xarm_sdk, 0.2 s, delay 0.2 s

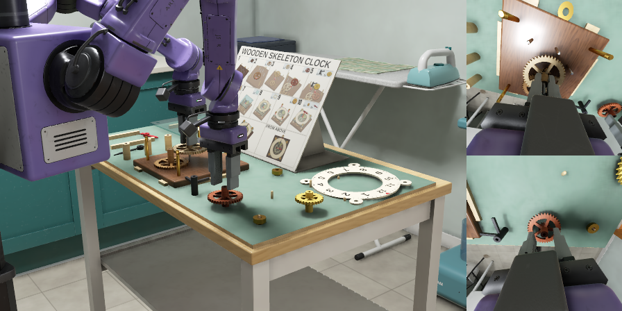R 370 -220 67, 0 0 -100, 3 -100 0, 37. L 497 30 87, 0 0 -100, -5 -100 0, 14. Base. Camera -486 -1072 501, 69 66 -30, 69 -73 -2
right.set_servo_cartesian([370.3, -220.0, 67.0, -179.9, 0.1, 1.7])
right.set_gripper_position(333)
left.set_servo_cartesian([496.6, 30.1, 86.8, 180.0, 0.0, -3.0])
left.set_gripper_position(126)
base.move(0.0, 0.0, 0.0)

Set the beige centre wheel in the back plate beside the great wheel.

right.set_servo_cartesian([370.7, -220.0, 48.6, -179.9, 0.0, 1.7])
left.set_servo_cartesian([496.7, 30.1, 65.2, 179.9, -0.1, -3.0])
left.set_gripper_position(0)
